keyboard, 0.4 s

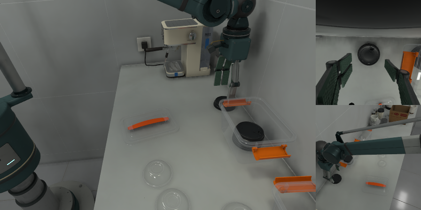R 255 410 658, -1 100 -1, 8 -1 -100, 100. Camera 499, -4 59 81, 100 6 0

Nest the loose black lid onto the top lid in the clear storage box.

> d2 f26 w2
